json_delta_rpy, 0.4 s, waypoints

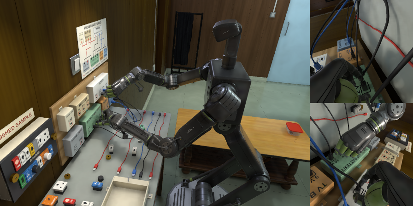R 670 -29 225, 92 -9 -37, 0 97 -26, 8, tips 16 31 124, 16 64 125, 6 44 72, -10 41 64, -21 39 58. L 687 62 81, 91 -5 -42, 4 100 -2, 18, tips 15 -24 125, 15 -70 126, 6 -44 74, -10 -40 66, -21 -39 59. Base. Camera 215 1097 794, 13 -88 -46, -98 -17 5

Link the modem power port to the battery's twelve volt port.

{"right": {"position": {"x": 0.4, "y": 0.4, "z": -0.3}, "grip": 0.20, "thumb": {"thumb_x": -1.1, "thumb_y": -8.1, "thumb_z": 0.3}, "index": {"index_x": -0.5, "index_y": 6.2, "index_z": 0.3}, "middle": {"middle_x": 0.5, "middle_y": -0.8, "middle_z": 1.9}, "ring": {"ring_x": 0.0, "ring_y": -1.0, "ring_z": 2.2}, "little": {"little_x": -0.1, "little_y": 0.0, "little_z": 1.3}}, "left": {"position": {"x": -0.3, "y": 0.5, "z": 0.2}, "rotation": {"roll": 0.0, "pitch": -0.1, "yaw": 0.0}, "grip": 0.20, "thumb": {"thumb_x": 0.0, "thumb_y": 0.1, "thumb_z": 0.0}, "index": {"index_x": -0.1, "index_y": 0.1, "index_z": 0.0}, "middle": {"middle_x": -0.1, "middle_y": -0.4, "middle_z": -0.1}, "ring": {"ring_x": -0.1, "ring_y": 0.1, "ring_z": -0.1}, "little": {"little_x": 0.2, "little_y": 0.0, "little_z": -0.1}}, "base": {"forward": -0.2, "left": 0.0, "turn_left": 0.0}}
